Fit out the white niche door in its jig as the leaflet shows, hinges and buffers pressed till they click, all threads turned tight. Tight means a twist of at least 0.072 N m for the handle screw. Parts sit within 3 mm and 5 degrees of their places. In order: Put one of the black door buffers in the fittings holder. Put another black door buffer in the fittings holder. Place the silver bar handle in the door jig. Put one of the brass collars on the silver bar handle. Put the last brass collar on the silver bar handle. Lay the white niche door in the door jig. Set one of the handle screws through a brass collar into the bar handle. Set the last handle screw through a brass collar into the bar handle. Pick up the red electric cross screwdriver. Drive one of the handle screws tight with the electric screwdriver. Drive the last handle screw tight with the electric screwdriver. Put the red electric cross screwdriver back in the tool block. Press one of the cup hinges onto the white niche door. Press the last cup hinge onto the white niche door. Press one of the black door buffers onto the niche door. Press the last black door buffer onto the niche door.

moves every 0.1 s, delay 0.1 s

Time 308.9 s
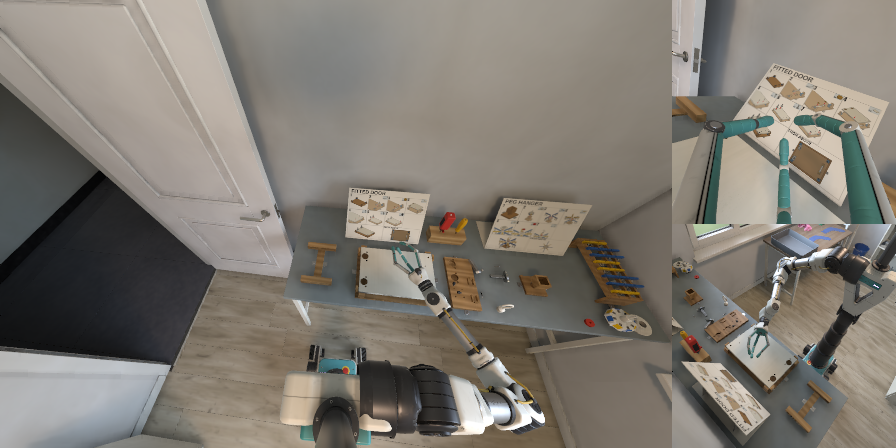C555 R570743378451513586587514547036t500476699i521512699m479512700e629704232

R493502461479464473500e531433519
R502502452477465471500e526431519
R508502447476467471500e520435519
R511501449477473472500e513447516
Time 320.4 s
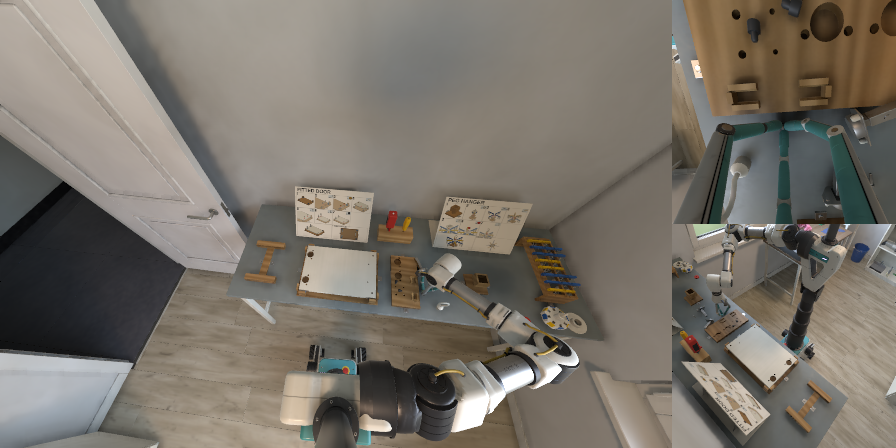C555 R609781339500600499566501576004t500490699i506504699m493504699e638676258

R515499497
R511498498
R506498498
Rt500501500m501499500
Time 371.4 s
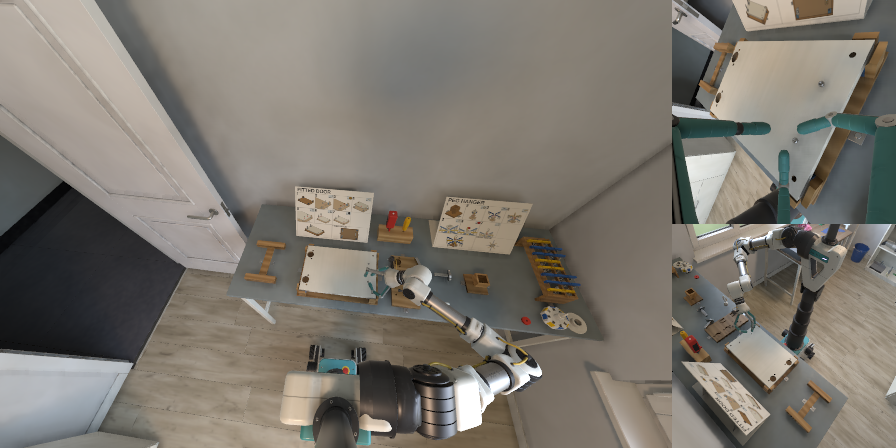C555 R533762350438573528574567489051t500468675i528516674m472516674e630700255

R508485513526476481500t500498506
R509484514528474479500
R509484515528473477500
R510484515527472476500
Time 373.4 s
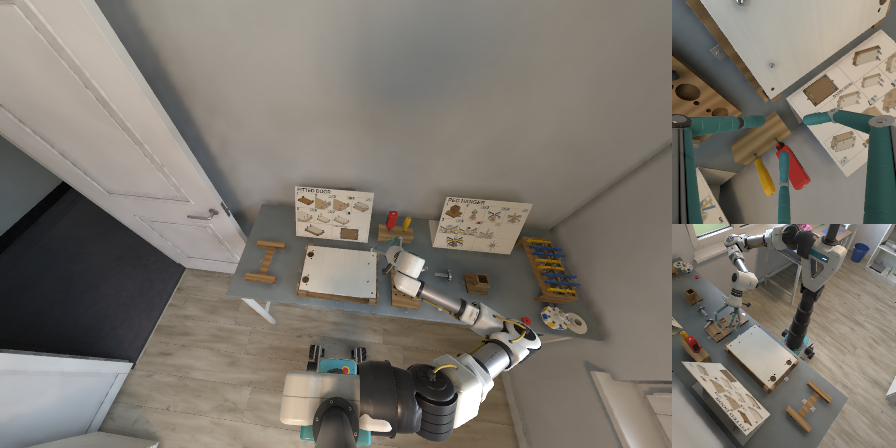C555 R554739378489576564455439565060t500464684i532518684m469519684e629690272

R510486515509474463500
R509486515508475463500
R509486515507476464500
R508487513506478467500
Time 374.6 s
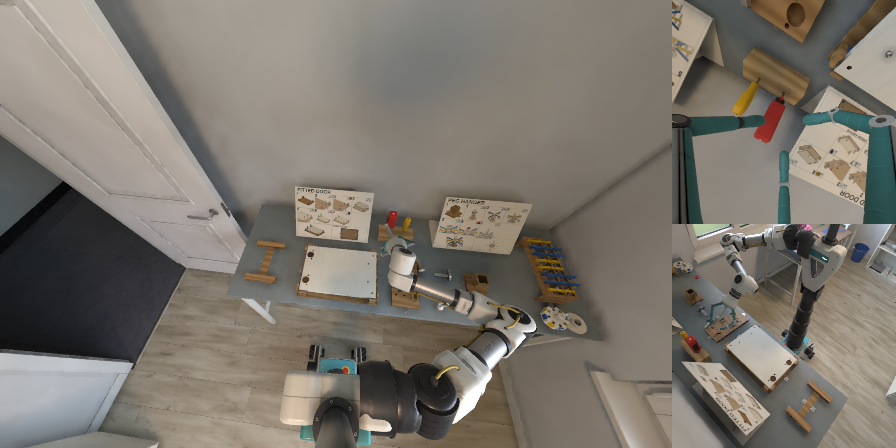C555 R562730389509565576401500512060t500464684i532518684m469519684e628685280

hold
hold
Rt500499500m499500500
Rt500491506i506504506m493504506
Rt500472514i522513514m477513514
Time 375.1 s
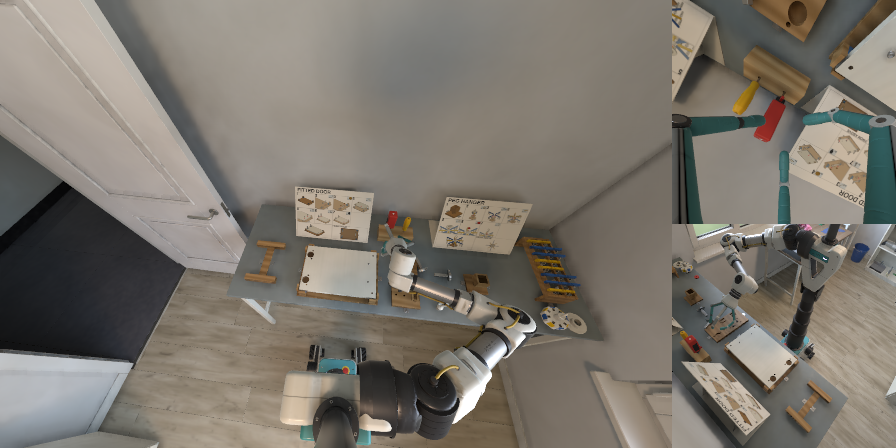C555 R562730389509564576401500512061t500463684i532518684m468519684e628685279

Rt500455515i536521515m464520515
Rt500455508i534520509m466519509
Rt500474502i527516502m473516502
Rt500488499
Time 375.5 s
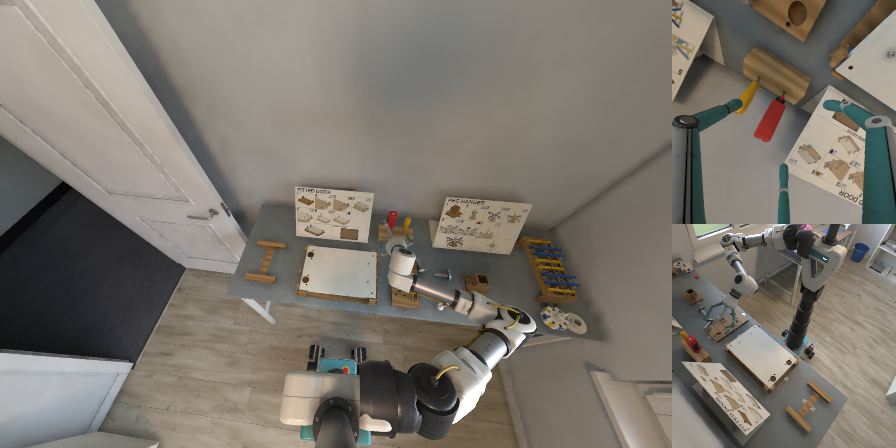C555 R562730389509564576401500512160t500410700i573542700m427542700e628685279

hold
hold
R500498506t500502500i498499500m502498500
R501498513t500508500i493496500m507496500
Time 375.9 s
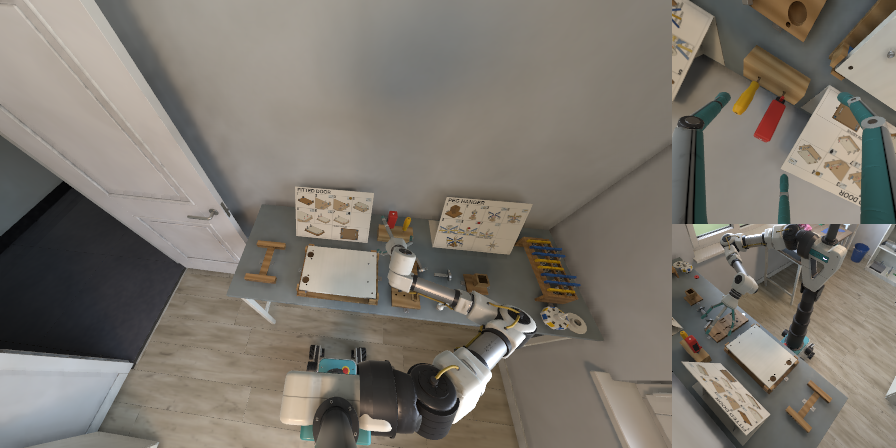C555 R562730389509564576401500512175t500404700i583548700m417548700e628685280

R502498523t500512500i491494500m509494500
R502499529t500511500i491495500m509495500
R502499532t500511500i491495500m509495500
R502499532t500511500i491495500m509495500
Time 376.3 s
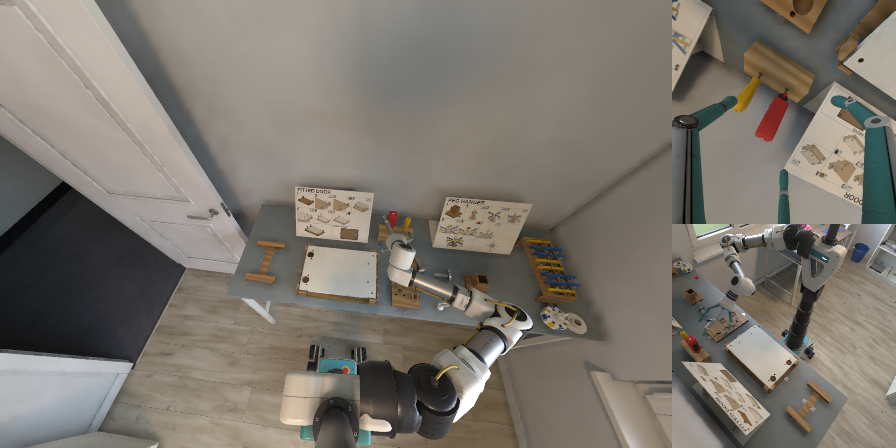C555 R564730397509564576401500512152t500418700i572541700m428541700e625685284

R502498526t500511499i491495499m509495499
R501498519t500511500i491495500m509495500
R500498511500500501500t500512500i491494500m509495500
Rt500513500i490494500m510494500
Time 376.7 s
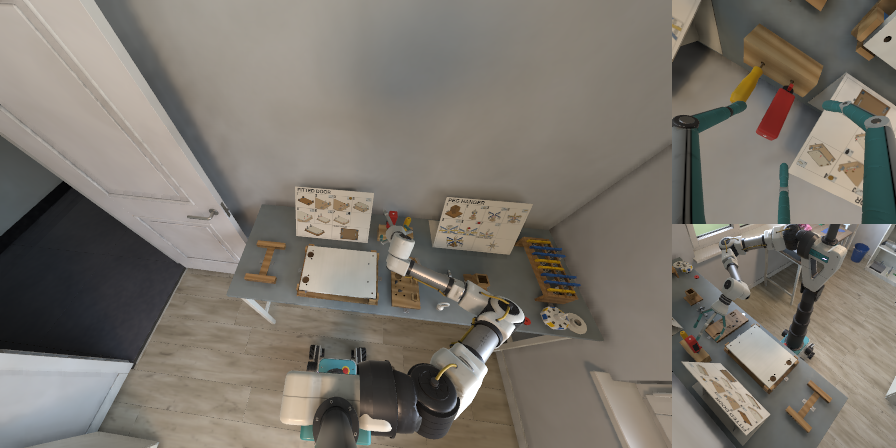C555 R564730405509564576401500512127t500431699i561536700m439535700e623686287

Rt500512500i490494500m510494500
Rt500505500i490494500m510494500
Rt500505500i496498500m504498500
Rt500504500i496498500m504498500
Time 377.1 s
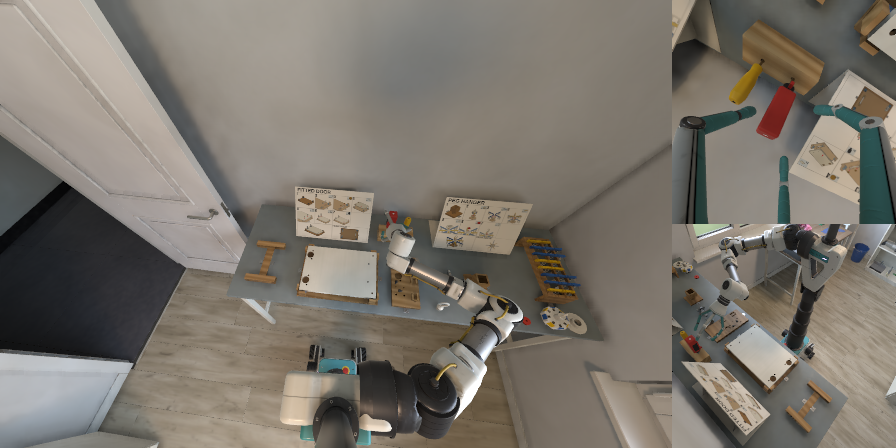C555 R565730406509565576401499512098t500446700i549528700m451528700e623686288

Rt500503500i497498500m503498500
Rt500502500i495497500m505497500
R499501500500500499500i499500500m501499500
R500504504t500501500i500500499
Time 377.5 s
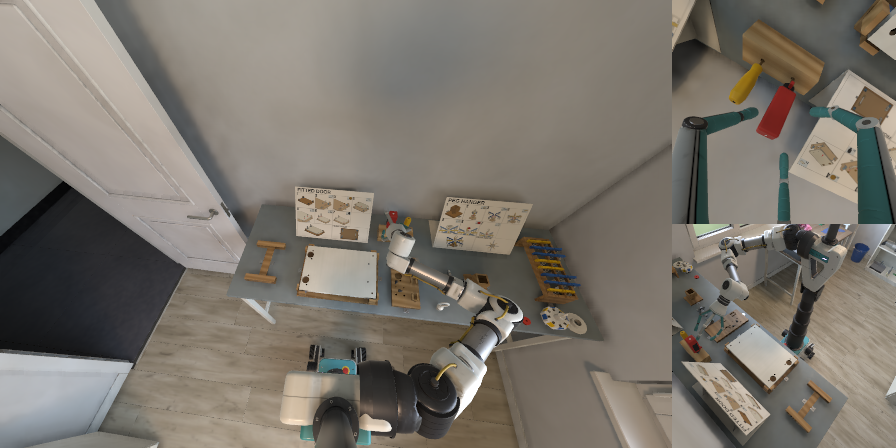C555 R565730406509564576401499512087t500450699i543525700m457525700e623686288

R500509510t500499500i501500500m499500500
R501514516t500499500
R501519522
R502522526
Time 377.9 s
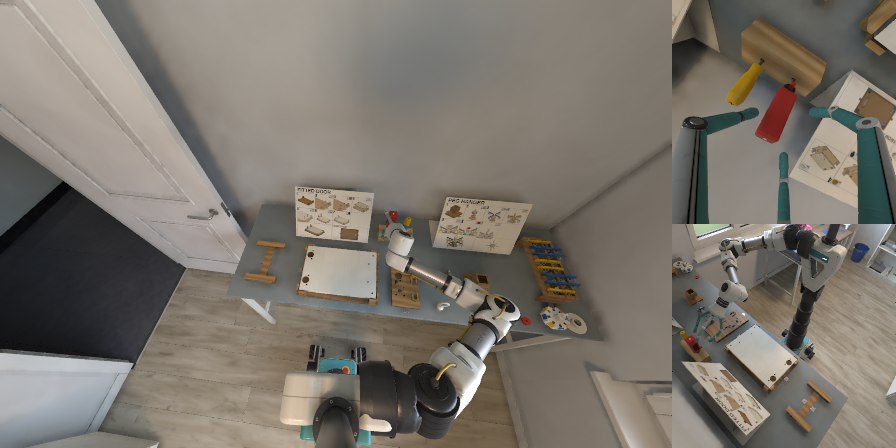C555 R565733410509565576401500512088t500449699i544525700m456525700e620688290

R502521525e489507511
R501517520e492505508
R500510513
hold
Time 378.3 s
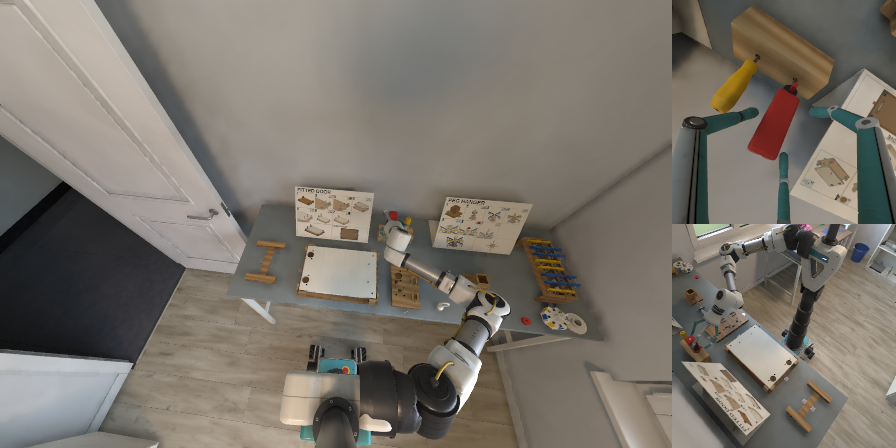C555 R566740418509565576401500512088t500449699i544525700m456525700e617690293

R499500502
hold
hold
R499499499t500503500i497499500m503499500
Rt500505500i496498500m504498500
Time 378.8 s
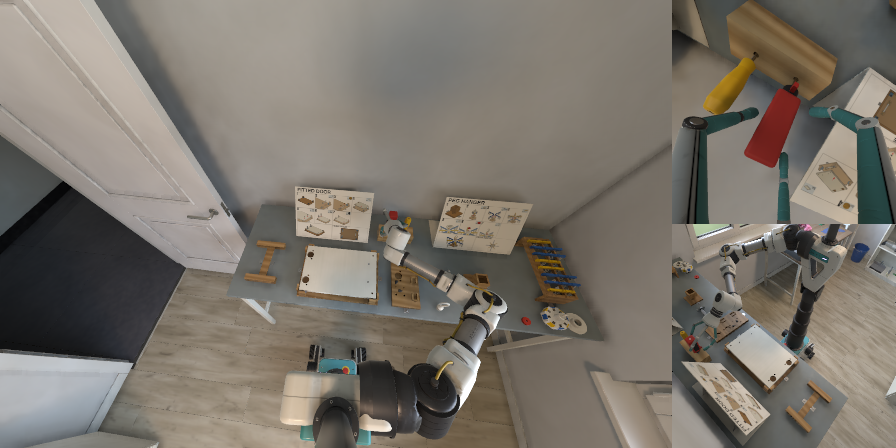C555 R566741419509565576401500512087t500450699i543525700m457525700e616690294

Rt500505500i496498500m504498500
Rt500505500i496498500m504498500
Rt500505500i496498500m504498500
Rt500505500i496498500m504498500
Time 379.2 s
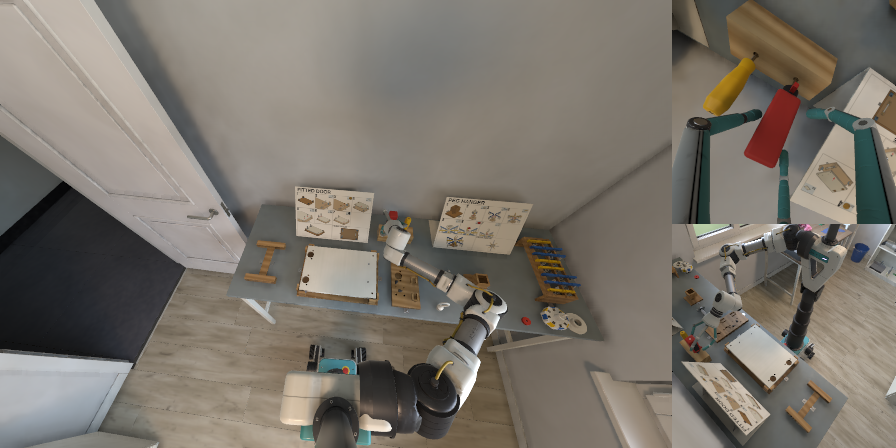C555 R566741419509565576401500512075t500457700i538522700m462522700e616690294

Rt500505500i496497500m504497500
Rt500500499i496497500m504497500
Rt500499500i495497500m505497500
Ri495498500m505498500
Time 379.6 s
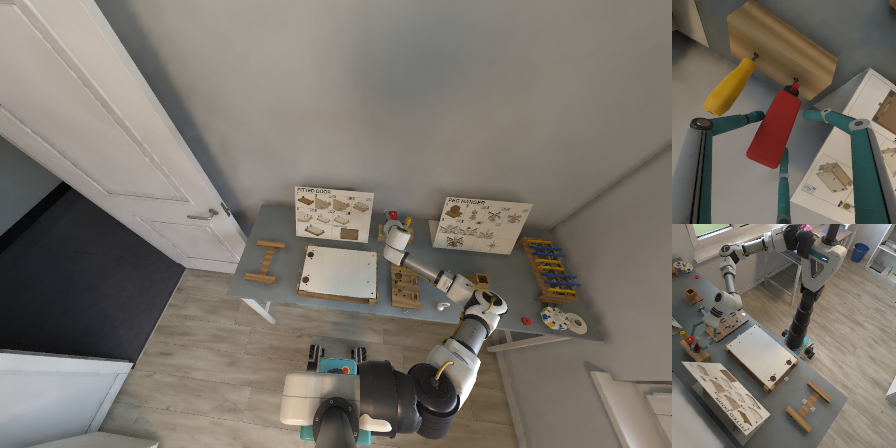C555 R566741419509565576401500512065t500459699i533519700m467519700e616690293

Ri495498500m505498500
Ri495497500m505497500
Ri495497500m505497500
Ri495497500m505497500
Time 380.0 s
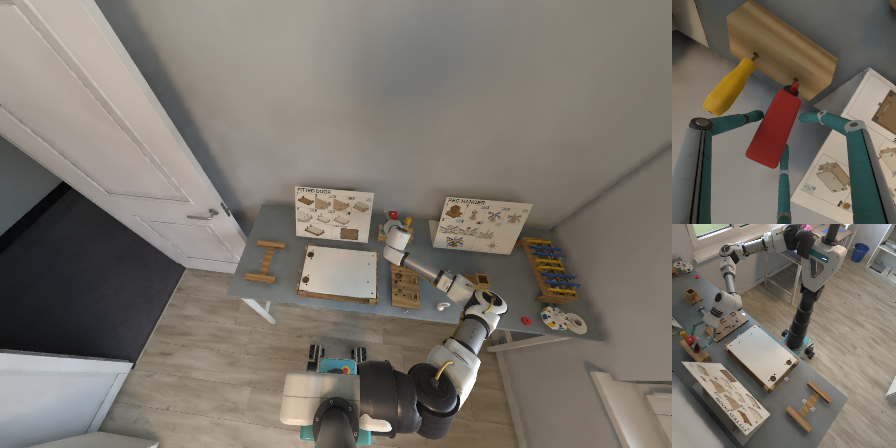C555 R566741419509565576401500512056t500458700i527516700m473516700e616690293

Ri495497500m505497500
Ri495497500m505497500
Ri495497500m505497500
Ri495497500m505497500
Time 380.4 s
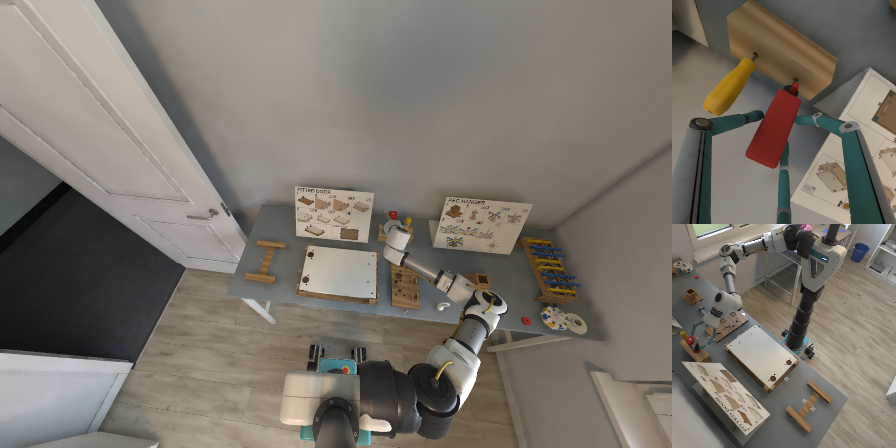C555 R566741419509565576401500512047t500458700i521512700m479512700e616690294

Ri495497500m505497500
Ri495497500m505497500
Ri499499500m506497500
Rm506496499
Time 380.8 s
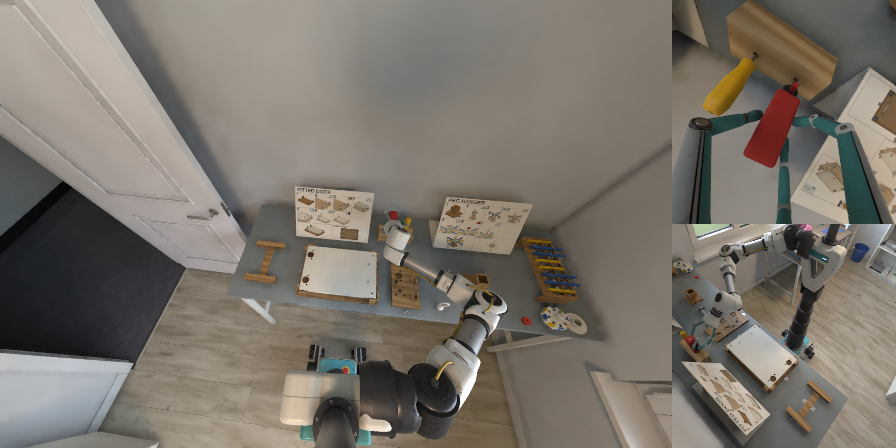C555 R566741419509565576401500512041t500457700i517510700m484510700e616690293

Rt500506499i493495497m506496497
Rt500516497i481489493m516489493
Rt500526494i471483487m526483487
Rt500528493i474483487m527481486
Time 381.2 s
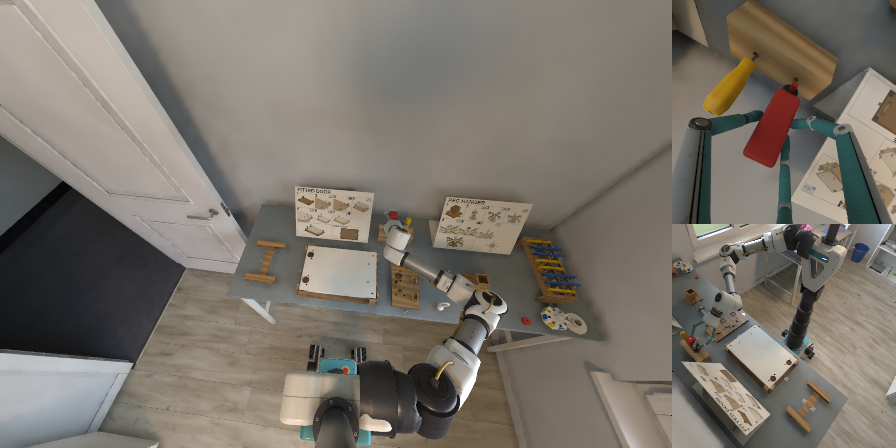C555 R566741419509565576401500512029t500459699i507508697m492509698e616690293

Rt500528493i483482490m520481488
Rt500525494i485481491m516480490
Rt500525495i486480491m515479490
Rm515478490
Ri487480492m514478491
hold
Ri488480492m513478491
hold
Rt500527494i490480492m512478491
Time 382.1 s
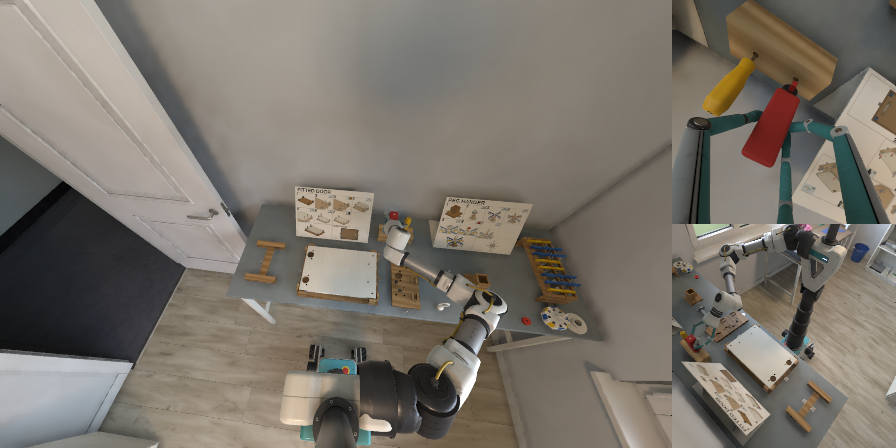C555 R566741419509565576401500512027t500458699i506506697m494507697e616690293

Rm511477491
R500497498i491480492m510477491
hold
Ri493480493m509477491
hold
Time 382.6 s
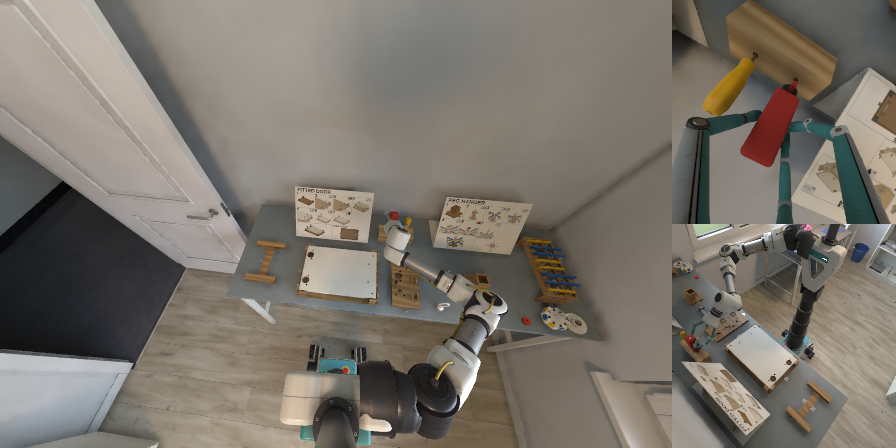C555 R566741419509565576401500512027t500457699i506506697m494506697e617690293

Rt500529494i494480494m508477492
hold
R499493499i495479494m508478492
R499485499
R499474499501500499500
R499463498
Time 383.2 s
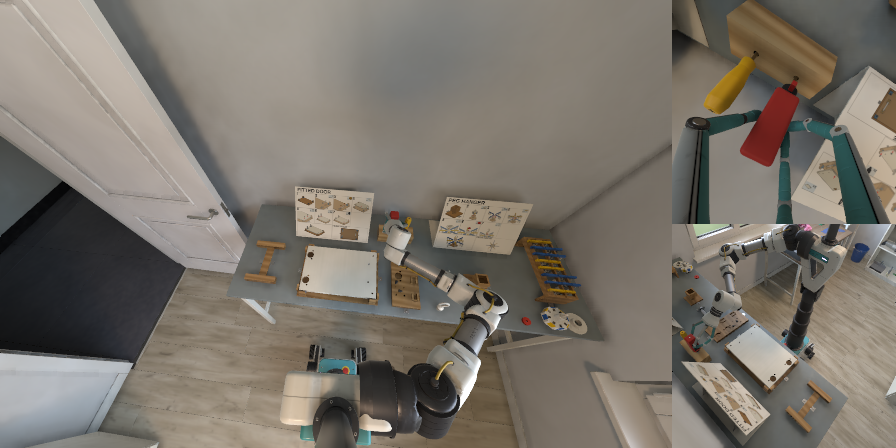C556 R566738419509565576401499512027t500456699i506505697m493505697e617689293

R498456498
R499453498500499499500
R497457494499496499500
R494468487496491498500
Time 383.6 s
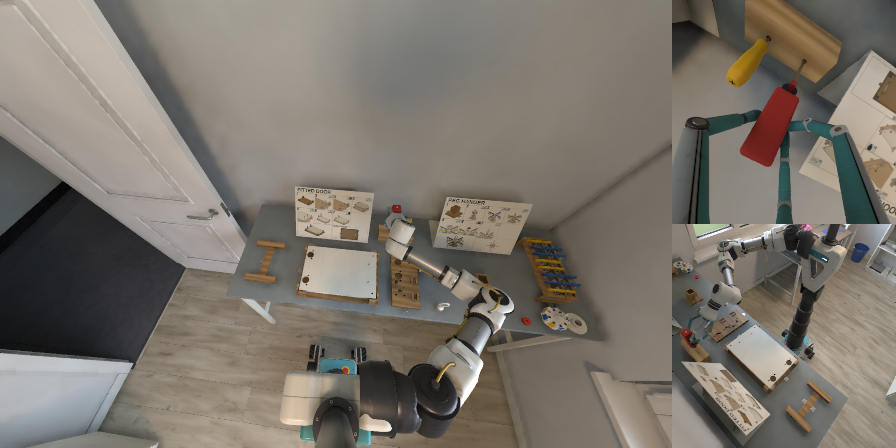C555 R566724419508564576401500511027t500456699i507504697m494505697e619683294

R490480479493484497500
R488489472490477496500
R485494465488471496500e521473480
R482496458487465496500e521471478
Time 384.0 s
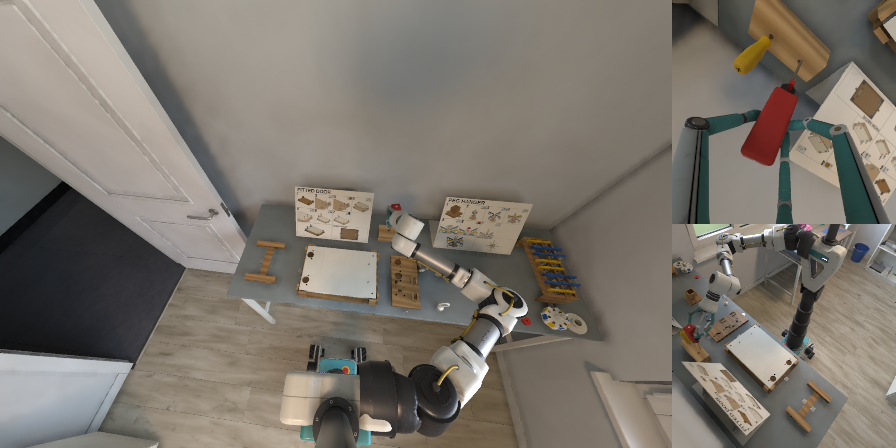C555 R562720411494572569401503488027t500456699i508504697m494505697e624676290

R480497454488460497500e520471477
R479498451490457499500m506479493
R479499451493456501500
R478499451496455504500
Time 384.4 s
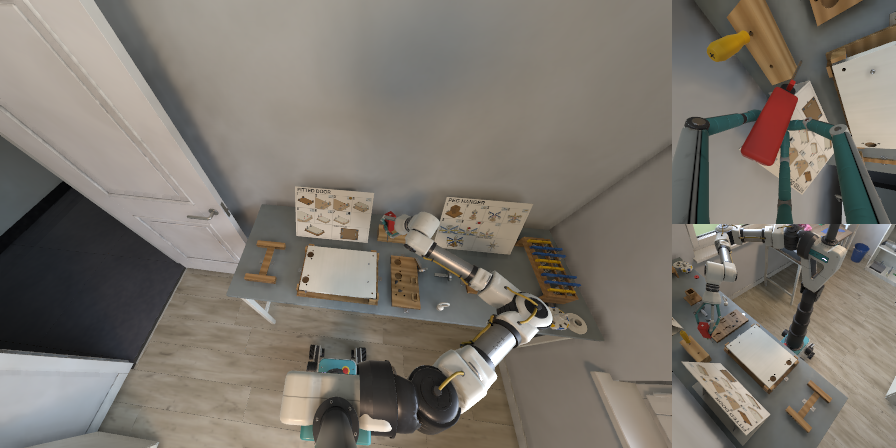C555 R554721394467580550417501444027t500456699i508504697m494505697e630668282

R478499451500456506500
R478499452503457509500
R479500455505460511500
R481500460507465512500
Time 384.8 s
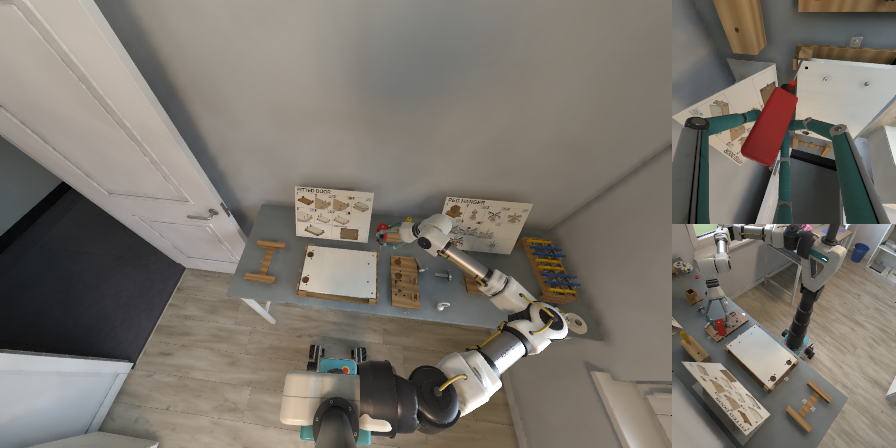C555 R545721377440575528454497411027t500456699i508504697m494505697e633667276

R483500467507470511500
R486501472506476509500
R490501480504482507500
R493504486502488504500
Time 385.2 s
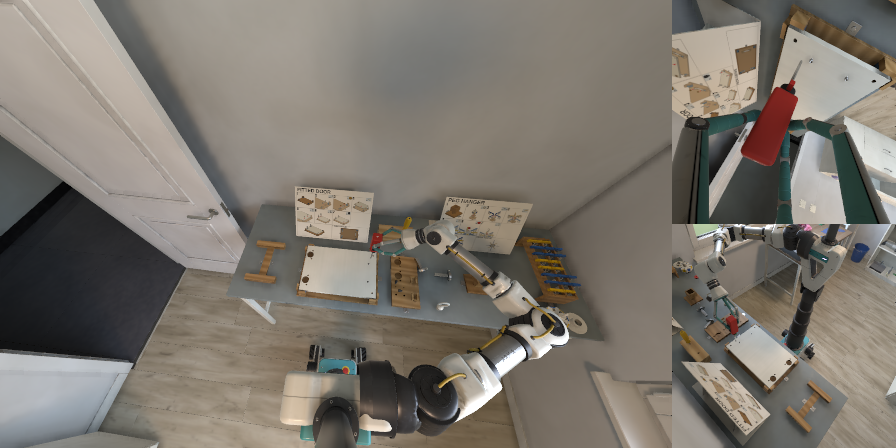C555 R540721368427566514480499402027t500456698i508504697m494505697e633669275

R496504492501494502500
hold
R498500498
hold
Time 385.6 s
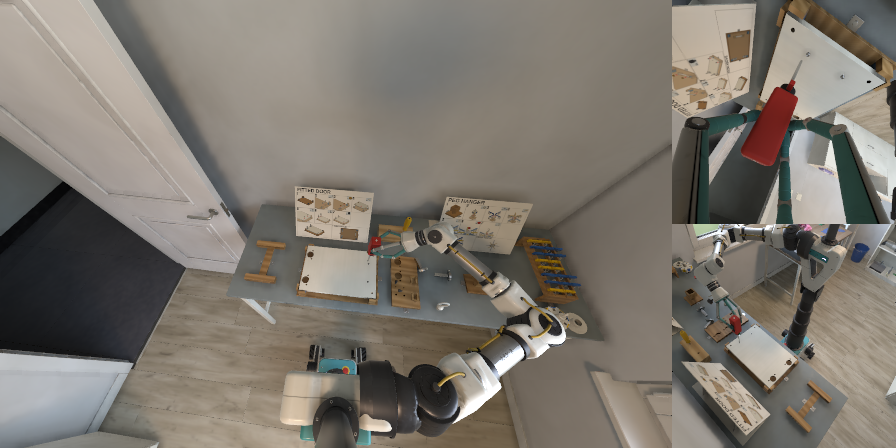C555 R538723365424564509488500401027t500456699i508504697m494505697e633670275

hold
hold
hold
R498499499
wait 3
R498500497500500498500t500531493m506480494
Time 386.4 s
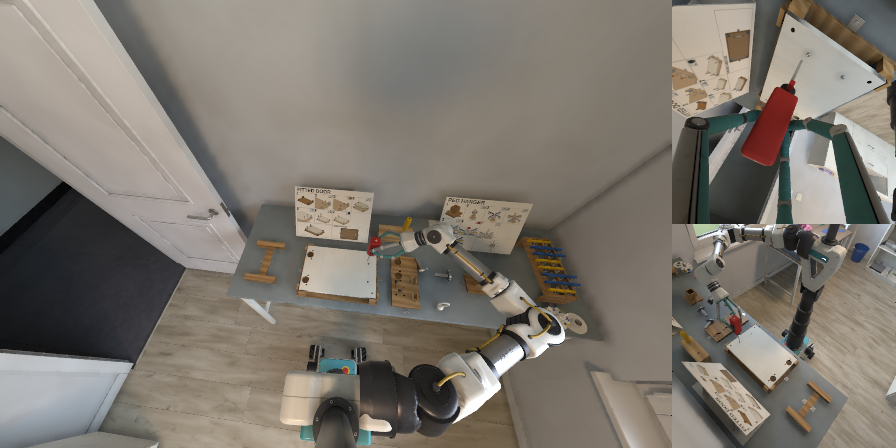C555 R538723365424564509488500401027t500456699i508504697m494505697e633671275

R498502497499500497500
R497503496499500496500
R497504497499500496500
R497504498
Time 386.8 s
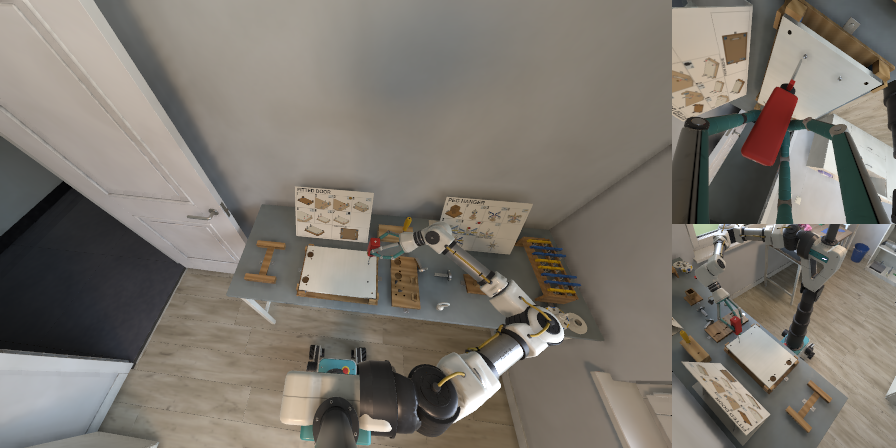C555 R538725364426567508488499401027t500456698i508504697m494505697e632671276

R498503498e499499502
Re500498501
R499500499500500500500
hold
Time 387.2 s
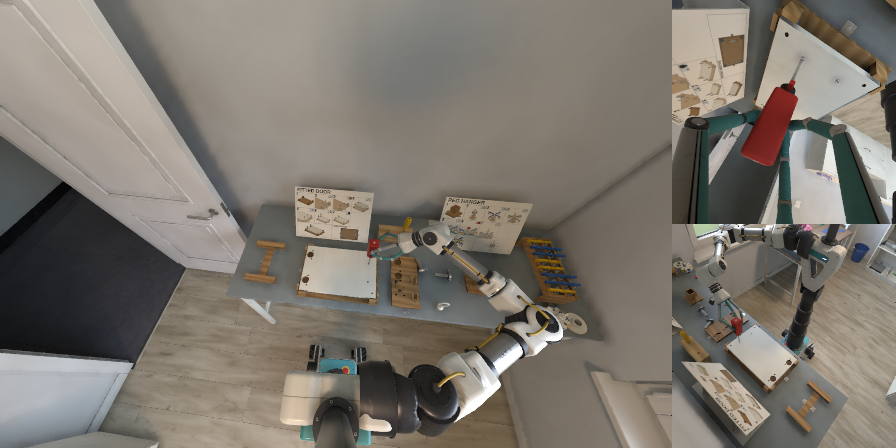C555 R538727364427568508488499401027t500456698i508504697m494505697e632670277

hold
Rt500542488i488478490m511477490
R499501499t500550484i480473485m519472485
R499505499t500545487i479472484m520470484
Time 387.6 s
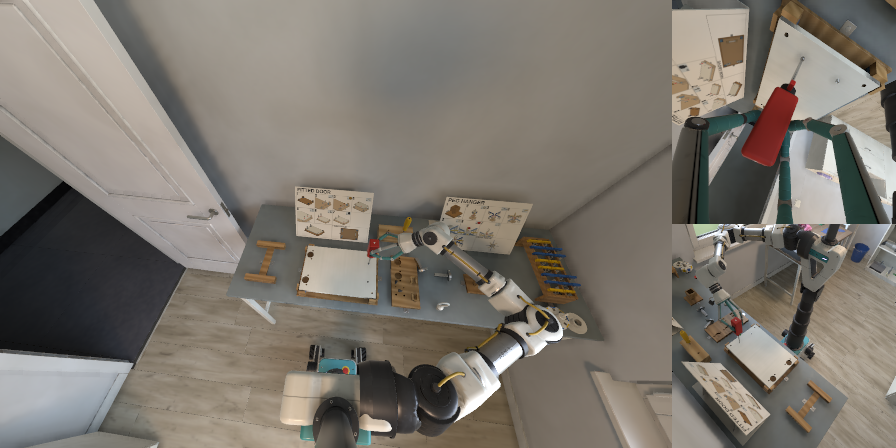C555 R538727364427568508488498401027t500457698i507505697m494506697e632671277

R499507499t500543488i479471484
R499508498i481470485m519469484
hold
R499505498i484471486m519470485
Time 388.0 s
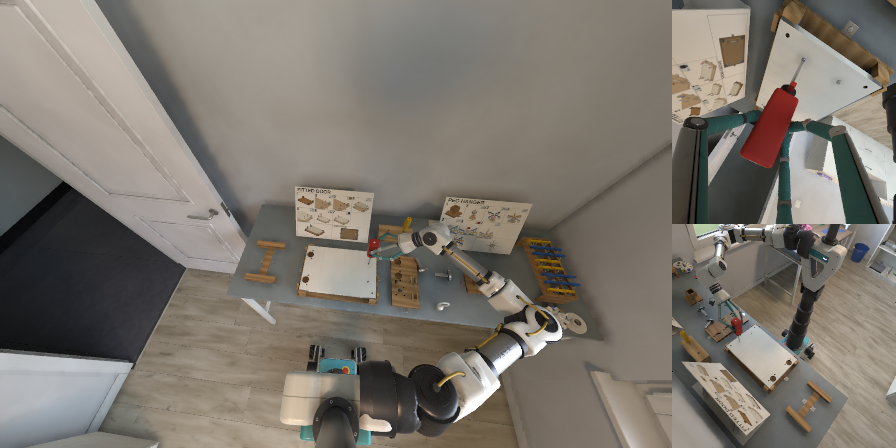C555 R538728365427567509488500401026t500456698i505504697m493504697e632671277

R499504498
Ri486471487
hold
hold
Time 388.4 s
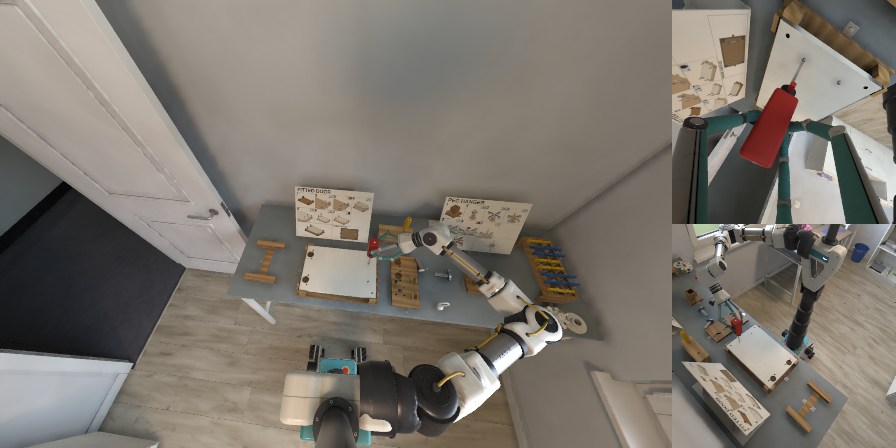C555 R538728365427568509488500401026t500456698i505504697m493504697e632671277

R499505498
hold
R499504498
hold
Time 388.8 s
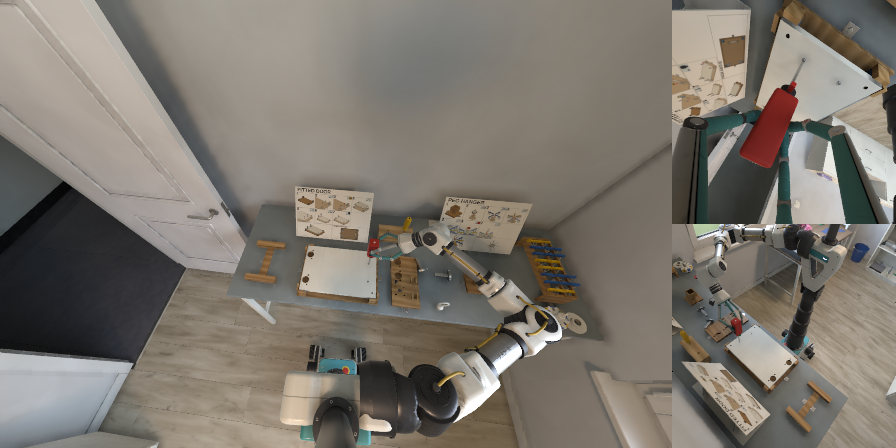C555 R538728365427568509488500401026t500456698i505504697m493504697e632671277

hold
hold
R499504497
hold
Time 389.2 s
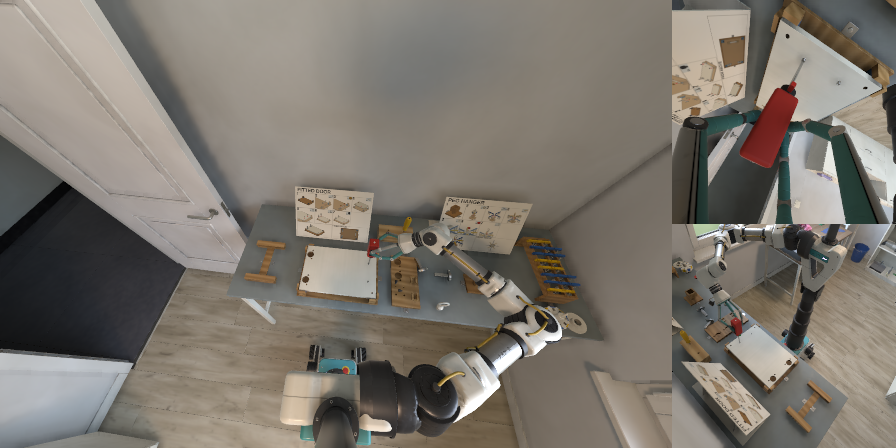C555 R538728365427568509488500401026t500456698i505504697m493504697e632671277

R499505498
hold
R499504498t500545487i487471487m520470484
hold
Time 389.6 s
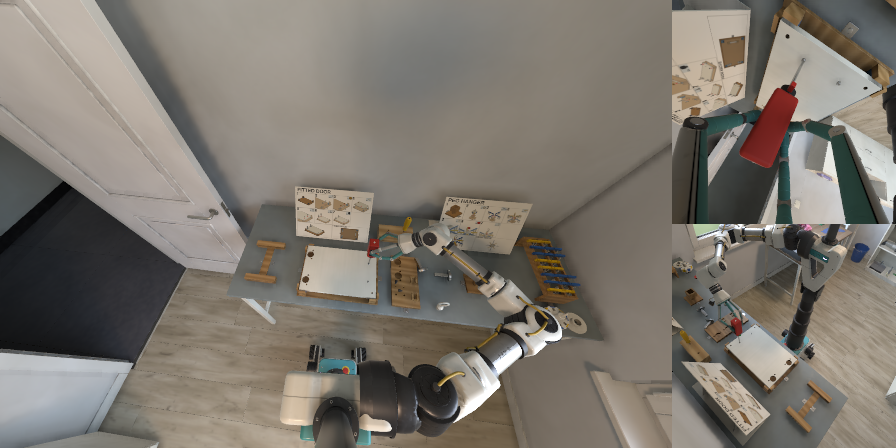C555 R538728365427568509488500401026t500456698i505504697m493504697e632671277

hold
hold
R498504498
R498505498
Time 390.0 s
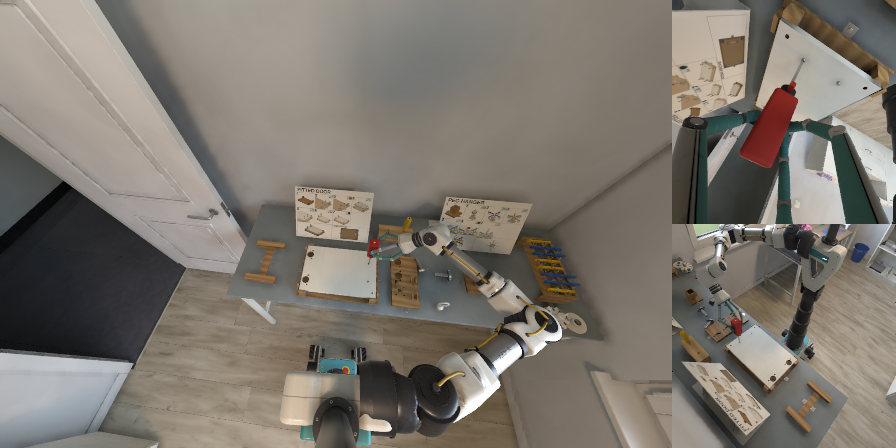C555 R538728365427568509488500401026t500456697i505504697m493504697e632671277

hold
R499504498
hold
hold
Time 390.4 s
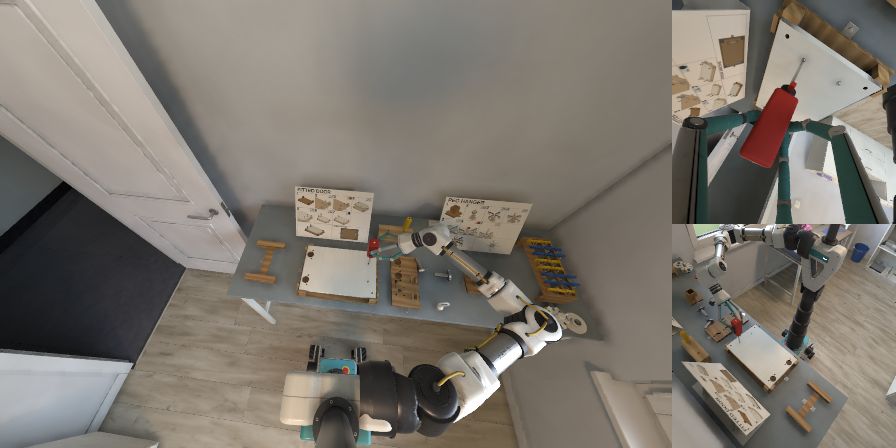C555 R538728365427568509488500401026t500456697i505504697m493504697e632671277

R499504498
hold
R499505498i488471488m521470484
hold
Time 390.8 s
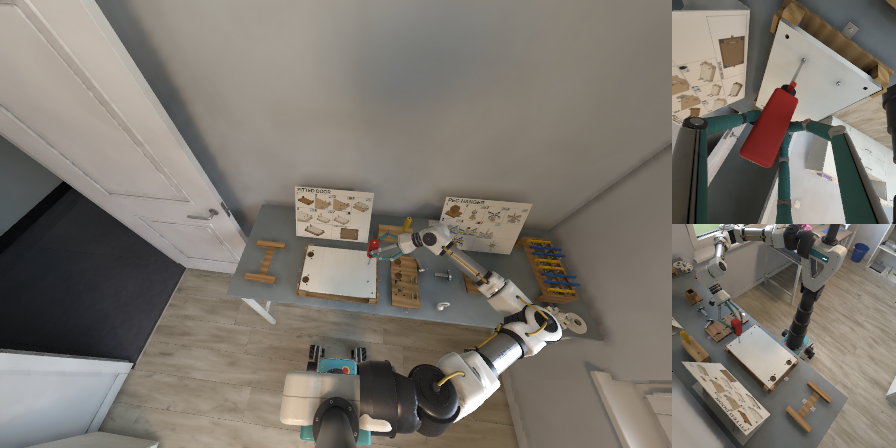C555 R538728365427568509488500401026t500456697i505504697m493504697e632671277

hold
R499504498
hold
hold
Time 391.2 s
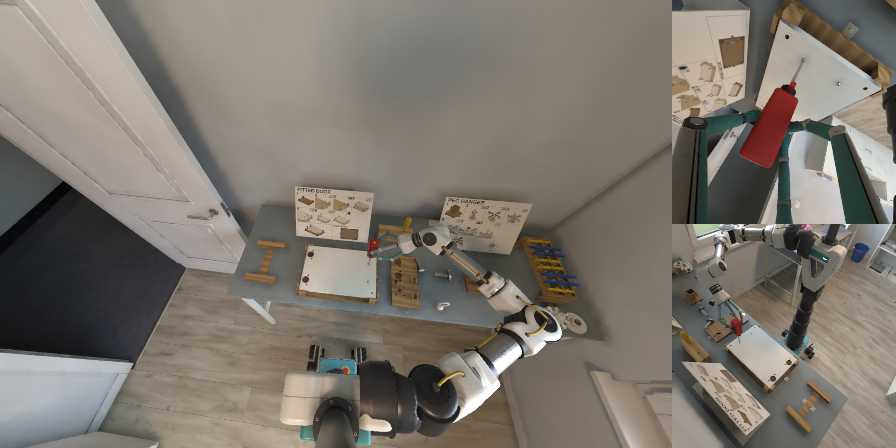C555 R538728365427568509488500401026t500456697i505504697m493504697e632671277

hold
R498505497
hold
R499504498
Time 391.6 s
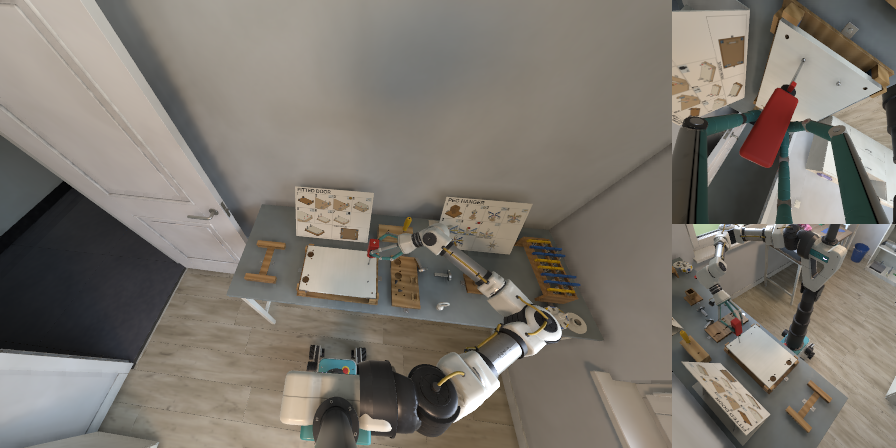C555 R538728365427568509488500401026t500456697i505504697m494504697e632672277

hold
R499504498
hold
hold
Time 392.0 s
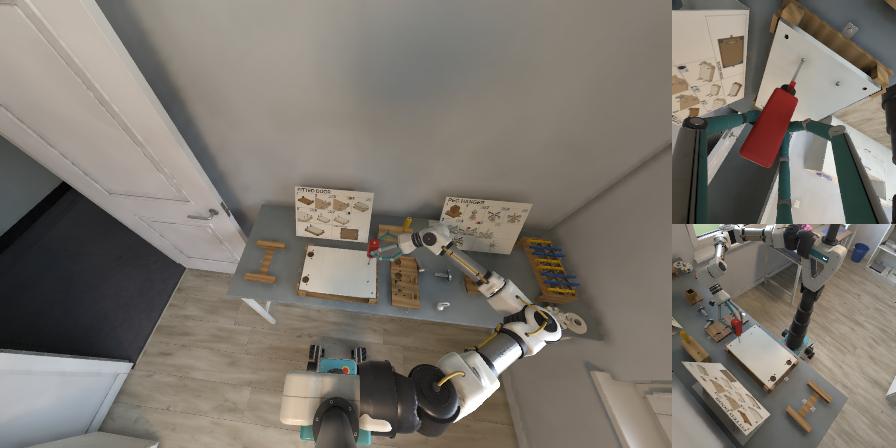C555 R538728365427568508488500401026t500456698i505504697m494504697e632672277

hold
R499504499
hold
Rm515470486
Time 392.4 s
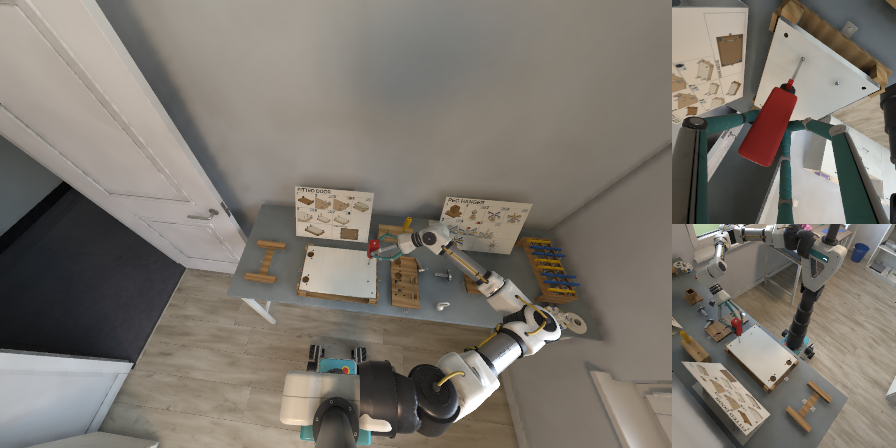C555 R538728365427568507490499401026t500455698i508504697m500505695e632672278

Ri484471487m511470488
R500504500m509470489
hold
Ri482471486m508470490
hold
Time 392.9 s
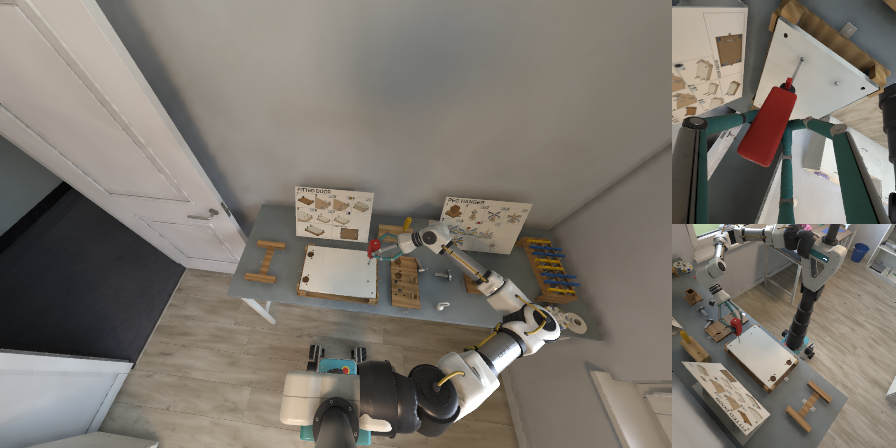C555 R538728365427568507490499401027t500455698i509504697m501505694e632672278

hold
hold
Ri481471485m507470490
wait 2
R499502500500499499500t500543488i483472486m504472492
R500501500500497499500t500540490i486474489m500474495
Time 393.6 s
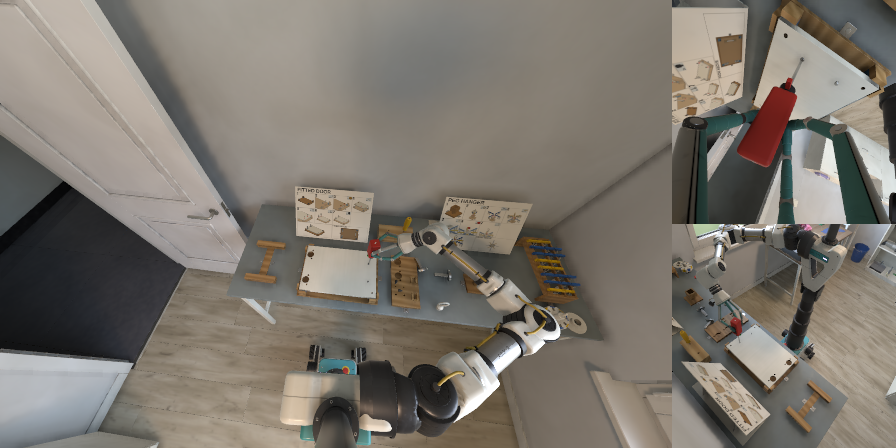C555 R538728365427568507490499401027t500455698i508504697m501505694e632672278

R501501501500493500500t500538491i487476490m498476496
R501500501500490500500t500536492i488477490m498477496
R501499501500491500500t500534493i489478491m498478496
R500496500500493499500t500533493i490478491
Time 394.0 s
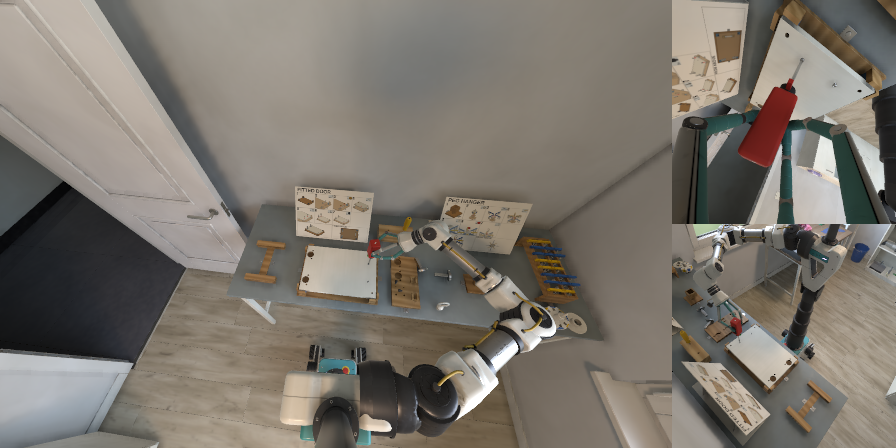C555 R539728364427568500499499400026t500455698i507504697m499505696e630673282

R499491496i491479492m499479496
R498485490500498500500t500532494
R496483474500497500500m499480496
R495484458500496500500
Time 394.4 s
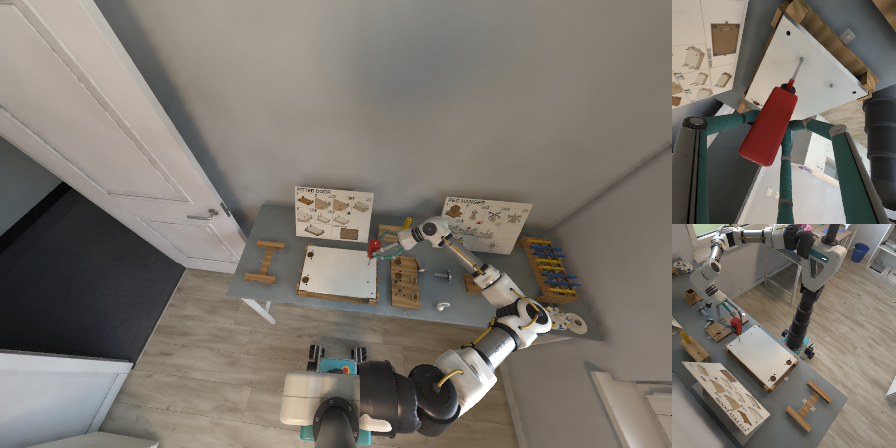C555 R539726362427568496504499400026t500455698i507504697m498505696e630672280

R494487446500495499500
R493490445500495499500e515487469
R494495456499495499500
R496499471
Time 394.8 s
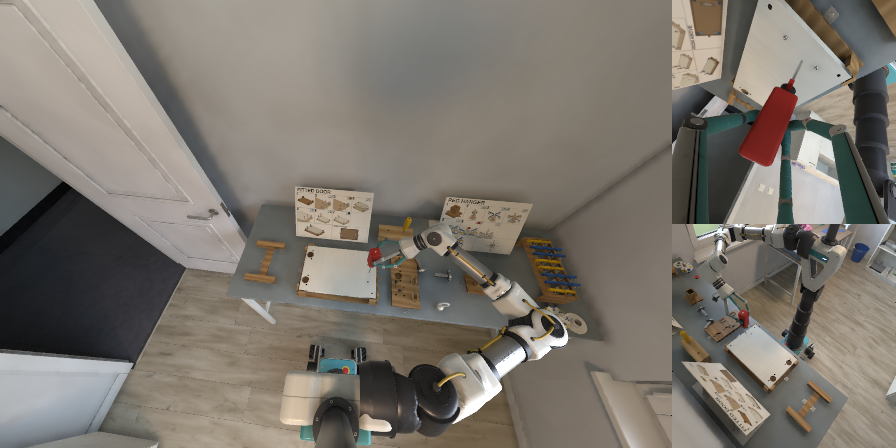C555 R537722346428569493509499400026t500455698i507504697m498505696e635668271

R497501485
hold
hold
hold
